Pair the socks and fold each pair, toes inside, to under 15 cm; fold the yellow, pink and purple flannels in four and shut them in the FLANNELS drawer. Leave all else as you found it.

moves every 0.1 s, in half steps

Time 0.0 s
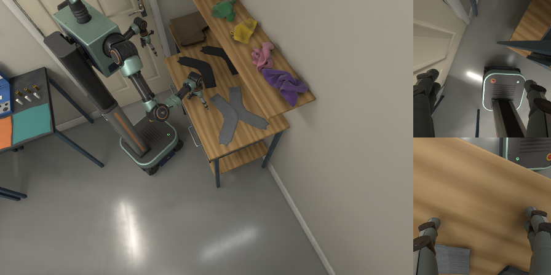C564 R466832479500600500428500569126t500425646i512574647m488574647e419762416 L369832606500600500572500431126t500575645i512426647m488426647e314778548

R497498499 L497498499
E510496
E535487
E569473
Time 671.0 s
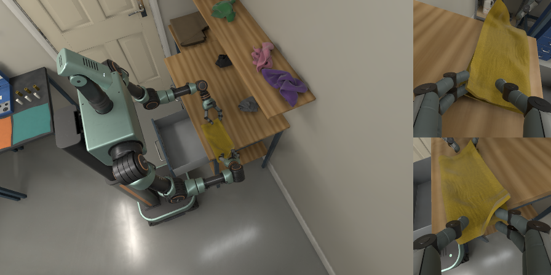C564 R511828381484568571599512511040t500471646i512528647m488528647e446774315 L494827440535568436419488443039t500529645i512472647m488472646e402773447

R499496497
hold
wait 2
R504498491 L495496509
R507498481 L491494518
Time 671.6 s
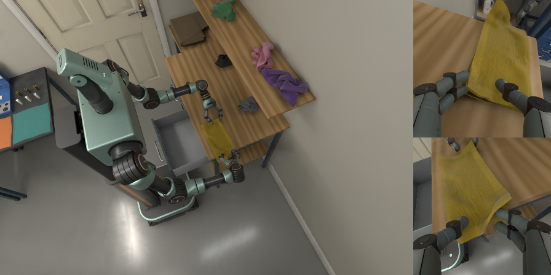C564 R512827380484568571599512511040t500471645i512528647m488528647e446774315 L494827441535568436419488443040t500529645i512472646m488472646e402773447

R509496476 L491494524
R507498475 L491496524
R507498475 L492494522
R507498477 L490494522
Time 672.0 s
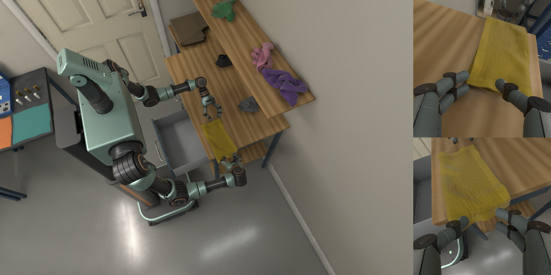C564 R514827375484568571599512511040t500471645i512528647m488528647e448773311 L493826446535568436419488443040t500529645i512472646m488472646e401772451

R507496477 L490494522
R507496477 L489492524
R507496477 L487482529
R505496476 L484470532
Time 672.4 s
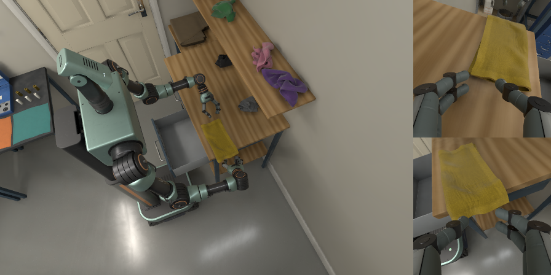C564 R516827370484568571599512511040t500471645i512528647m488528647e449772308 L491824452535568436419488443040t500529645i512472646m488472646e399771455

R504496478 L481462533
R504496478 L481462533
R505494476 L481462533
R505494476 L481460533
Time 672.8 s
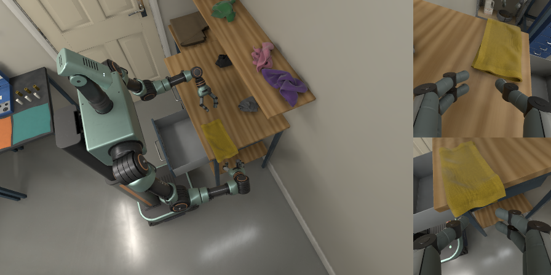C564 R517826365484568571599512511040t500471645i512528647m488528647e450772305 L487817459535568436419488443040t500529645i512472646m488472646e396770460

R505494476 L481462533
R504494478 L484464532
R503496486 L488476519
L495490507
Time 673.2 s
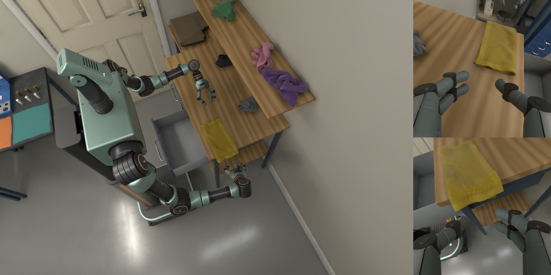C564 R518826361484568571599512511040t500471645i512528647m488528647e451771302 L484810465535568436419488443040t500529645i512472646m488472646e393768466

hold
hold
hold
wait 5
R497502501504494489500t500492500i500508500m500508500
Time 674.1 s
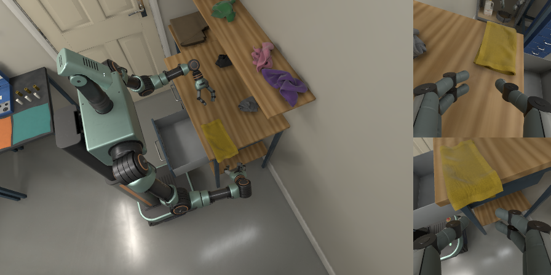C564 R518826361484568572599511511041t500471645i512528647m488528647e451771302 L484810465535568436419488443040t500529645i512472646m488472646e393768466

R495506502507488475500t500483500i500517500m500517500
R495506502509484471500t500480500i500519500m500520500
R495506502509484471500t500486500m500514500
R497508503509484471500
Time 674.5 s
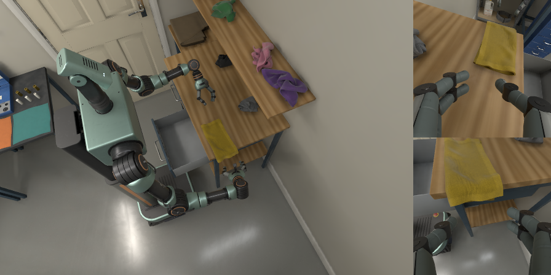C564 R518828362490566574597489523080t500451646i512547647m488548647e448772301 L484810465535568436419488443040t500529645i512472646m488472646e393768466

R495510502509484469500
R497508503511484470500
R495506502511484470500i500501500
R497508503509486471500
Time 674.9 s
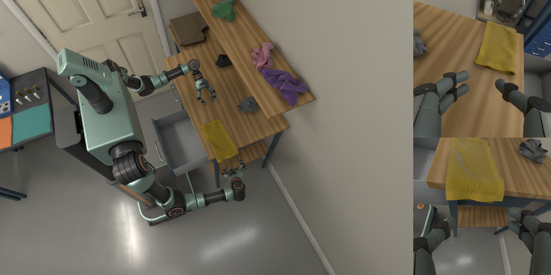C564 R517830363495562578589467532082t500450646i512549647m488549647e446772300 L484810465535568436419488443040t500529645i512472646m488472646e393768466

R497508503509486469500
R497508503509484469500
R495508502509484471500
R495508502509484471500
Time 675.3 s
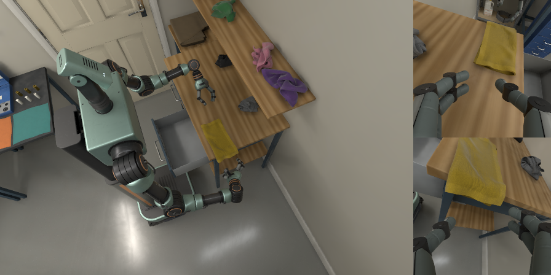C564 R517832364499558582575447538082t500450646i512549647m488549647e444773300 L484810465535568436419488443040t500529645i512472646m488472646e393768466

R497508503509484469500
R497508503511484470500
R496508505511484470500
R497508503509486469500
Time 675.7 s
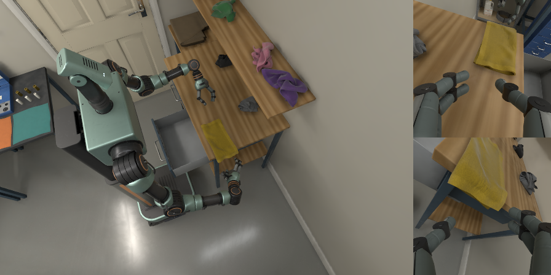C564 R517834365501551586557429541082t500450646i512549647m488549647e444773301 L484810465535568436419488443040t500529645i512472646m488472646e393768466

R497508503509486471500
R495508502509484471500
R496506505509484469500
R497508503509484469500
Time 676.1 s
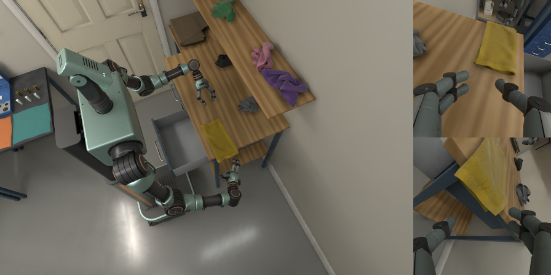C564 R516836366502545589535416541082t500450646i512549647m488549647e445773302 L484810465535568436419488443040t500529645i512472646m488472646e393768466

R499508504509484469500
R499508504509484471500
R497508503509484471500
R497508503509484469500
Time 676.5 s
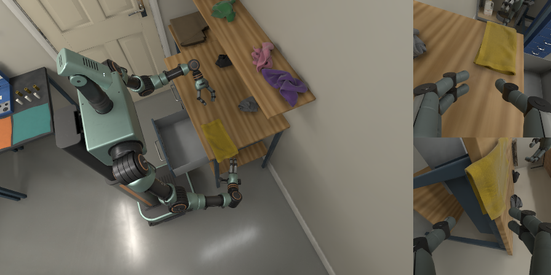C564 R516838367500539592512408538082t500450646i512549647m488549647e449772305 L484810465535568436419488443040t500529645i512472646m488472646e393768466

R497508503509484469500
R497506503509484471500
R496508505508486473500
R491508518506492483500
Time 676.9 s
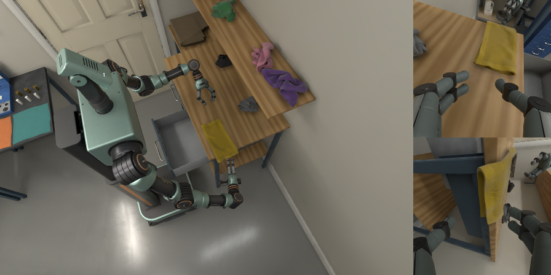C564 R516840368498532595489406532082t500450646i512549647m488549647e455770308 L484810465535568436419488443040t500529645i512472646m488472646e393768466

R486508531
R483508539
R483506539498500499500
R488502525
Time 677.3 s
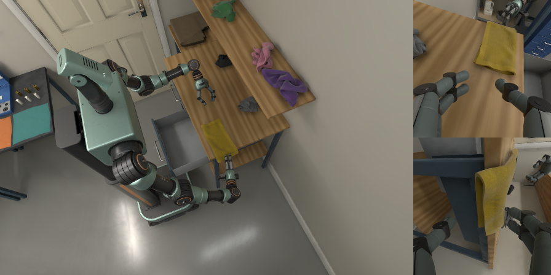C564 R513841376497533595488406532082t500450646i512549647m488549647e454771312 L484810465535568436419488443040t500529645i512472646m488472646e393768466

hold
hold
hold
R495496509
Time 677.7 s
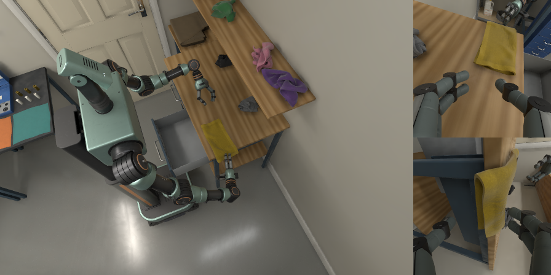C564 R513841376498533594488406532082t500450646i512549647m488549647e453771313 L484810465535568436419488443040t500529645i512472646m488472646e393768466

R490496520
R486496527
R488496525
R488496525
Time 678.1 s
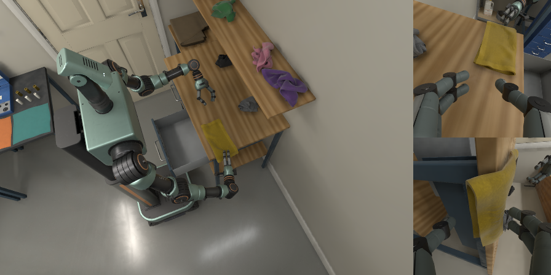C564 R510841382498533594488406532082t500450646i512549647m488549647e450772315 L484810465535568436419488443040t500529645i512472646m488472646e393768466

R489494524
R488496525
R489496524
R492488516
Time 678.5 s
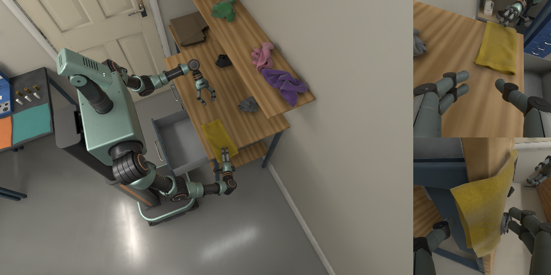C564 R508840387498533594488406532082t500450646i512549647m488549647e448774317 L484810465535568436419488443040t500529645i512472646m488472646e393768466

R496480505
R498478499
R497478497
R500480496
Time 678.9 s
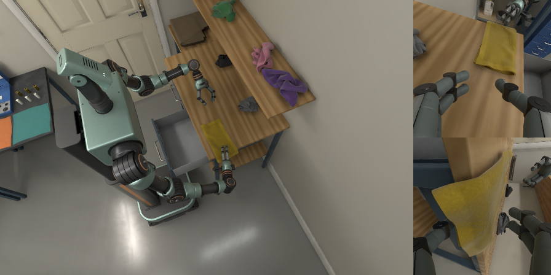C564 R508836387498533594488406532082t500450646i512549647m488549647e444775315 L484810465535568436419488443040t500529645i512472646m488472646e393768466

R500482494
R501484492
R502484490
R504484491
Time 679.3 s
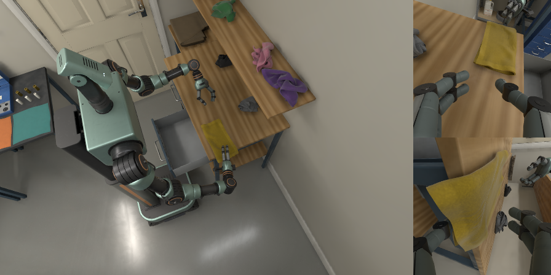C564 R509833385498533594488406532082t500450646i512549647m488549647e443775313 L484810465535568436419488443040t500529645i512472646m488472646e393768466

R501484492
R501482492
R500480494
R500478494
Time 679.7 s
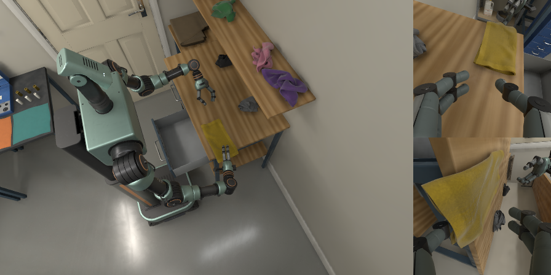C564 R509830384498533594488406532082t500450646i512549647m488549647e442775311 L484810465535568436419488443040t500529645i512472646m488472646e393768466

R500478494
R499482497
R497488503
R495490507
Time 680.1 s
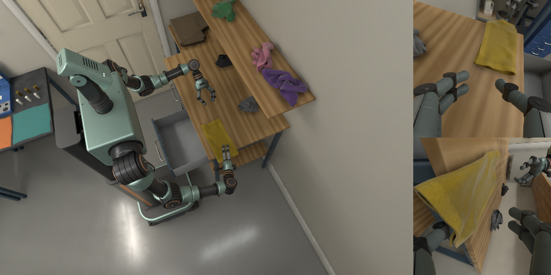C564 R509827384498533594488406532082t500450646i512549647m488549647e440776310 L484810465535568436419488443040t500529645i512472646m488472646e393768466

R495490507
R495490507
R496490505
hold
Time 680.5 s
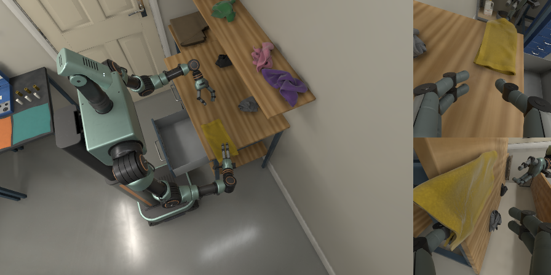C564 R509825386498533594488406532082t500450646i512549647m488549647e439776310 L484810465535568436419488443040t500529645i512472646m488472646e393768466

R498496499
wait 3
R498496499t500505500i500496500m500496500
Rm500495500
Ri500496500
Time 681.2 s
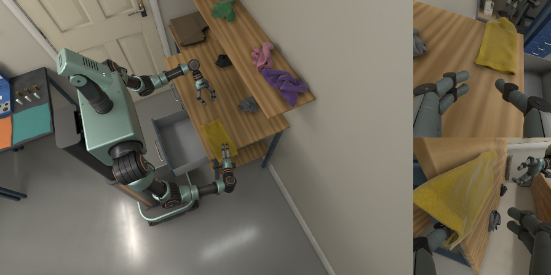C564 R509824386498533594488406532076t500453646i512546647m488546647e439776310 L484810465535568436419488443040t500529645i512472646m488472646e393768466

R497498501t500502500i500495500m500495500
Rt500502500i500495500m500495500
R499500502t500502500i500495500m500495500
R498502499t500503500i500495500m500495500
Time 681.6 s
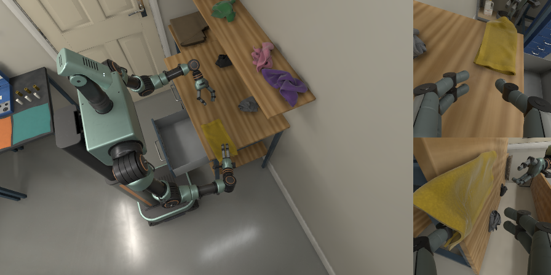C564 R509825386498533594488406532069t500455646i512541647m488541647e439776311 L484810465535568436419488443040t500529645i512472646m488472646e393768466

R498502499t500504500i500495500m500495500
R498504499t500505500i500495500m500495500
R500504500t500505500i500495500m500495500
R500504500t500505500i500495500m500495500
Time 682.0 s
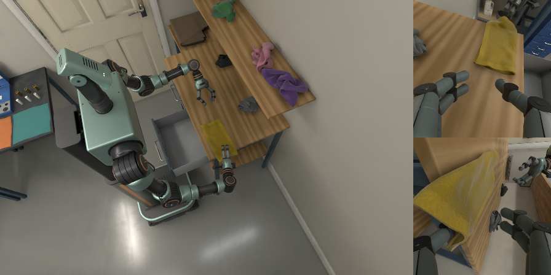C564 R509826386498533594488406532058t500460646i512535647m488535647e439776311 L484810465535568436419488443040t500529645i512472646m488472646e393768466

R498502499t500505500i500495500m500495500
R498502499t500505500i500495500m500495500
R499504497t500505500i500495500m500495500
R499504497t500505500i500494500m500495500
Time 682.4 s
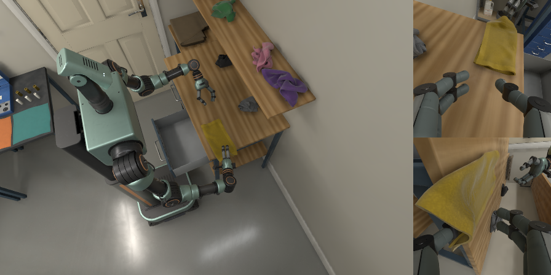C564 R509827386498533594488406532047t500466646i512530647m488529647e440776311 L484810465535568436419488443040t500529645i512472646m488472646e393768466

R498504499t500505500i500494500m500495500
R498504499t500505500i500494500m500495500
R498504499t500506500i500494500m500495500
R499504497t500506500i500494500m500495500
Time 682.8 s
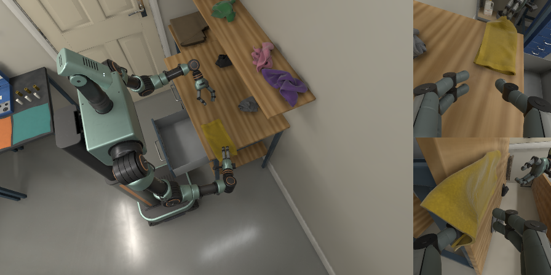C564 R509828386498533594488406532034t500472646i512523647m488524647e440776312 L484810465535568436419488443040t500529645i512472646m488472646e393768466

R499504497t500506500i500494500m500495500
R499504497t500506500i500494500m500495500
R500504496t500506500i500494500m500495500
R500504496t500506500i500494500m500494500
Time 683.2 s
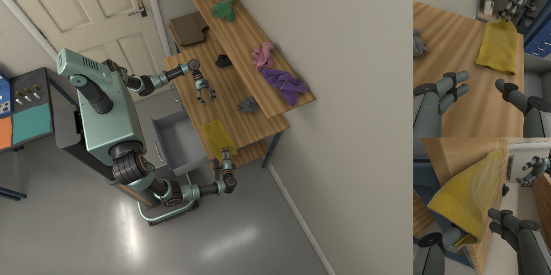C564 R509829386498533594488406532020t500480646i512516647m488518647e441776312 L484810465535568436419488443040t500529645i512472646m488472646e393768466

R500504496t500506500i500494500m500494500
R499504497t500506500i500494500m500494500
R499504497t500506500i500494500m500494500
R499502497t500506500i500494500m500494500
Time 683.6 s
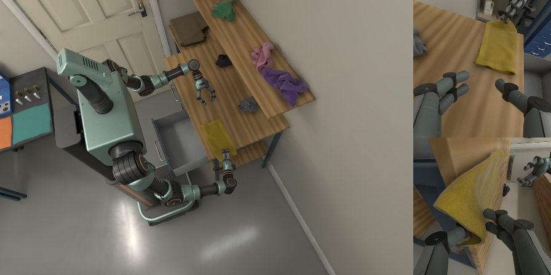C564 R509831385498533594488406532007t500486646i512510647m488511647e442775312 L484810465535568436419488443040t500529645i512472646m488472646e393768466

R501502498t500506499i500493499m500494499
Rt500507499i500492499m500493499
Rt500503499i500492499m500493499
Ri500496498m500493499
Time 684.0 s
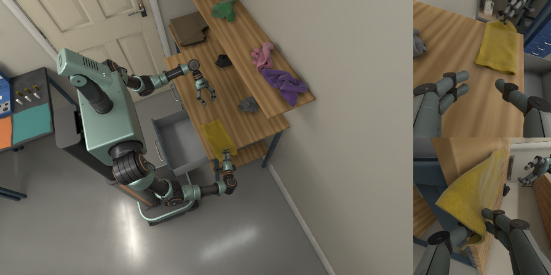C564 R509831385498533594488406532004t500486647i512507649m488508648e442775312 L484810465535568436419488443040t500529645i512472646m488472646e393768466

Rt500505498i500494498
Rt500514495i500489495m500491496
Rt500522489i500482491m500485492
Rt500528485i500478488m500481489
hold
R498496499
R497486503493498497500
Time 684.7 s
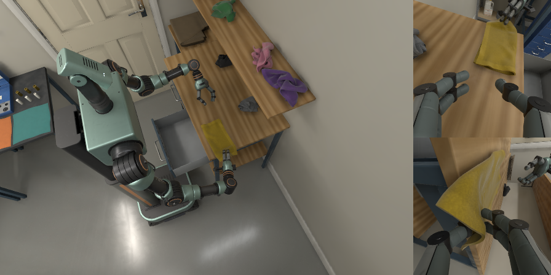C564 R509831385497533594488406533002t500487647i512506648m488506647e442775312 L484810465535568436419488443040t500529645i512472646m488472646e393768466

R495476509483498494500
R493468512480500490500
R493468512482500491500
R494466511481500493500
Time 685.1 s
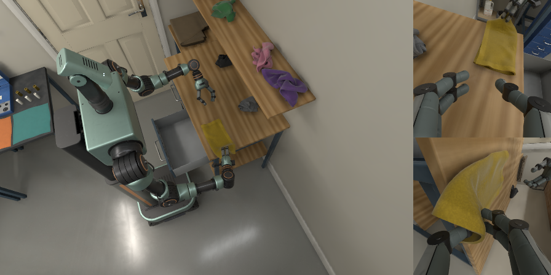C564 R508825387499546589483413545002t500487647i512506648m488506647e436777312 L484810465535568436419488443040t500529645i512472646m488472646e393768466

R496468511481500493500
R496470511481500493500
R495470513481500493500
R492468514483500494500
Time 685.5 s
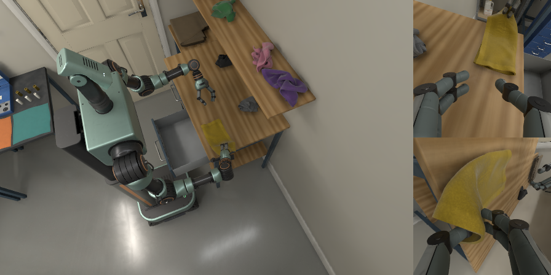C564 R508819390502558581479421557002t500487647i512506648m488506647e432778314 L484810465535568436419488443040t500529645i512472646m488472646e393768466

R491470518485500494500
R490474520485500494500
R490474520487500495500
R491474518487500495500
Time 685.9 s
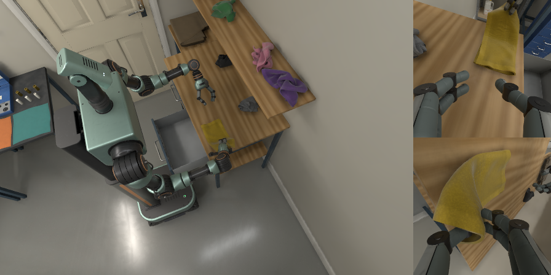C564 R506814394505566575476428565002t500487647i512506648m488506647e429778321 L484810465535568436419488443040t500529645i512472646m488472646e393768466

R491474518487500495500
R492472521488498493500
R491474518487498495500m500482491
R494484511
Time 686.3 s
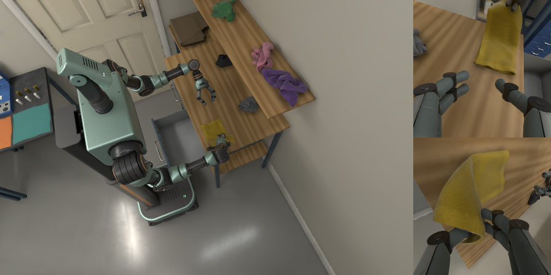C564 R505809398507573568473435571002t500487647i512506648m488506647e427778330 L484810465535568436419488443040t500529645i512472646m488472646e393768466

R497492503
hold
hold
hold
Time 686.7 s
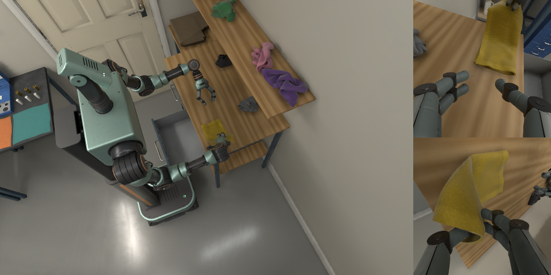C564 R504809398507573568473435571002t500487647i512506648m488506647e426777331 L484810465535568436419488443040t500529645i512472646m488472646e393768466

hold
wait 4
R500500496 B500502500
R500500494
R502498494 B500503500
